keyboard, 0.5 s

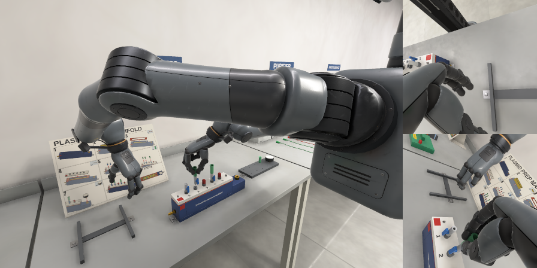R -28 324 587, -6 100 -1, -100 -6 7, 2, tips 17 38 122, 24 55 123, 6 59 123, -14 43 57. L -283 358 545, -38 90 22, -85 -44 31, 72, tips 17 -2 124, 28 -91 125, 6 -91 125, -13 -41 67. Base. Camera 491, -1 30 95, 100 2 0

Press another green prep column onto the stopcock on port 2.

R> a1 f7 s2 e2 j2 x2
